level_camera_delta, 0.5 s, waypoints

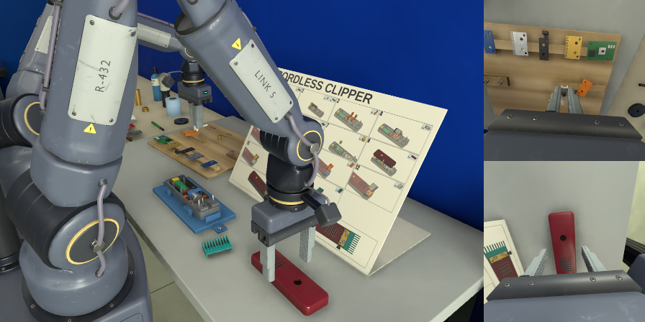R 63 428 490, 0 100 0, -83 0 -55, 68. L -146 400 1082, 0 100 0, -64 0 77, 13. Base. Camera 469, -1 44 90, 100 3 0

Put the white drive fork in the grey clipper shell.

R500500500 L507462443500528500495 B500500500
